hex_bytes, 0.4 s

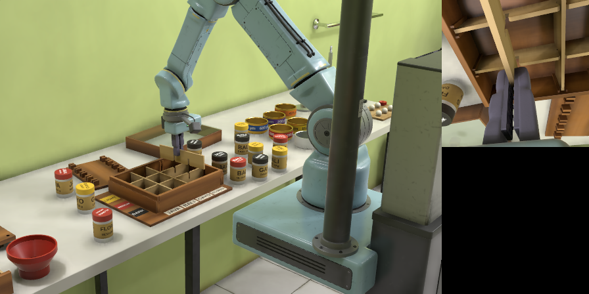R -107 594 1555, 5 100 -4, -66 0 -75, 3. Base. Camera 1453, 1 35 94, 100 -1 0

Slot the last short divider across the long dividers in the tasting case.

7E87FF8B3800800800FFF800800800
